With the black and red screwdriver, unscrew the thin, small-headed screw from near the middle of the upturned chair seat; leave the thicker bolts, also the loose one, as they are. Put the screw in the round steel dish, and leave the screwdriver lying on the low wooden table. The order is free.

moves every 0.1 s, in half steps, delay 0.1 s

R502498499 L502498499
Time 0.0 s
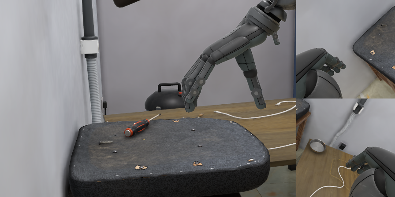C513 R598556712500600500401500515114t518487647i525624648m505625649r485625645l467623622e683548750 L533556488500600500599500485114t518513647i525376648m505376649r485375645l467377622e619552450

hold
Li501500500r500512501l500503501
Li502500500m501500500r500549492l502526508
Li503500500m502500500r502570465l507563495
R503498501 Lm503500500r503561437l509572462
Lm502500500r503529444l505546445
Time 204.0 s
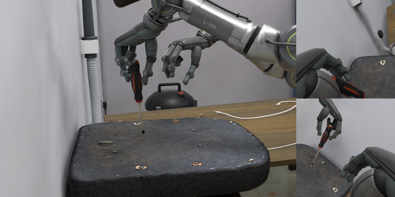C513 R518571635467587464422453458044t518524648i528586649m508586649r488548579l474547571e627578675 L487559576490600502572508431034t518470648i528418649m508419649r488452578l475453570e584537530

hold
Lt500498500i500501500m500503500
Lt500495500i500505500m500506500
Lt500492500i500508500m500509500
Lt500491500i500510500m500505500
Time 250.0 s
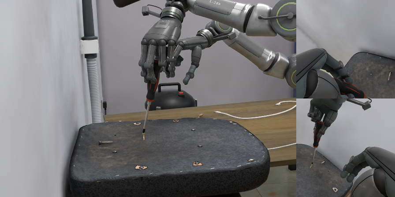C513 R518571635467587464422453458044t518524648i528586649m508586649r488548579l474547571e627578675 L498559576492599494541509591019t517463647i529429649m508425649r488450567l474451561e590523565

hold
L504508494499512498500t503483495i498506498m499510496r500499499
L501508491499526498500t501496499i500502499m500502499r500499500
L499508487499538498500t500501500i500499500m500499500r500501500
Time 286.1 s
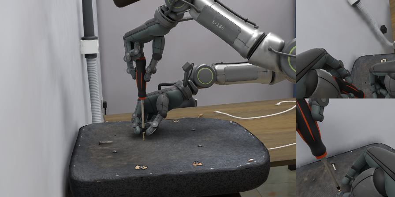C513 R490598582469564430408497538004t517538648i518573650m507547616r488548579l474547570e614560632 L491558579482598494573509432018t517462648i529428648m508425649r488449567l474450560e586545534

Rm500500504
Rm500501504
Rm500501504 Lt502476492i498509497m499516493
R506498493m500501504
R509498484m499501504
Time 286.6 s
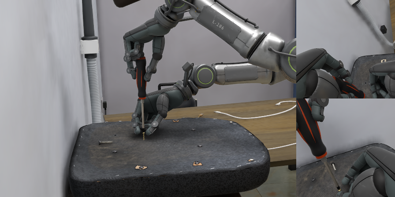C513 R490598582469564430408497538005t517538648i518573650m507548623r488548579l474547570e614560632 L491558579482598494573509432018t518462648i528428649m507425649r488449567l474450560e586545534

R508498477m499501504 Lt502477492i499508497m500515493
R508498482m500501504
R506498487m500501504
R505498491m500501504 Lt502476492m499516493
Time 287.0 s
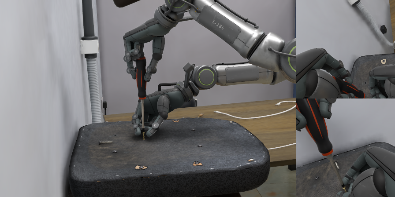C513 R490599579469564430408497538005t517538648i519573650m506549628r488548579l474547570e614559630 L491558579482598494573509432018t518462648i529428649m508425649r488449567l474450560e586545534

R504498494m500501504 Li498509497
R505496496i500499500m500502504
Rm500502504
Rt501500500m500502504
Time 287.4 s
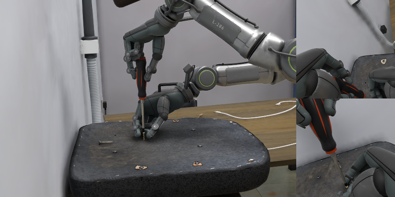C513 R490599577469564430408497538006t517539648i518573650m506551633r488548579l474547570e614558629 L491558579483598494573509432018t518462648i529428648m507425649r488449567l474450560e586545534

R504496500498500501500m500502504
Rm499504504
Rm499505505 L502500499
Rm499507506
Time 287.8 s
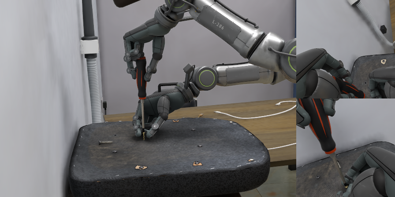C513 R490599578469564430408497538005t518539648i519572650m506551636r488548579l474547570e614559629 L491558579483598494573509432018t518462648i529428648m507425649r488449567l474450560e586545534

Rm499508506
Rm500508506
hold
R503494501
R501492502m501508505
R500492504m501508506
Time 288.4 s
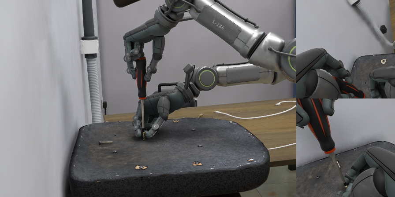C513 R490599578469564430408497538007t518539648i519572650m506554639r488548579l474547570e614559629 L491558579483598494573509432018t518462648i529428648m507425649r488449567l474450560e586545534

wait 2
R501490502i499502500
hold
Ri499502500
Rt500502500i501501500m500508504
Rt500508501i503495500
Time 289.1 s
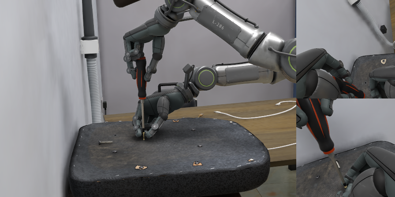C513 R490599578469564430408498538005t518539648i519570649m506553640r488548579l474547570e614558630 L491558579483598494573509432018t518462648i529428648m507425649r488449567l474450560e586545534

hold
Rt500506500i502494500
Ri502497500
Ri502499500m500506504
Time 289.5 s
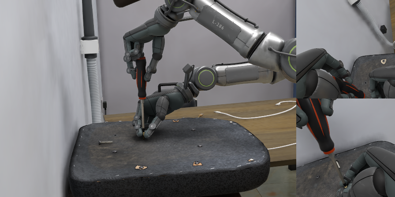C513 R490599578469564430408498538000t518545649i522565649m506553639r488548579l474547570e614558630 L491558579483598494573509432018t518462648i529428648m507425649r488449567l474450560e586545534

Ri502499500
hold
Ri501500500
hold
Rm500505503
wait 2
R502492506t499499499i495503500m500494474
Rt499496499i495506500m501504443
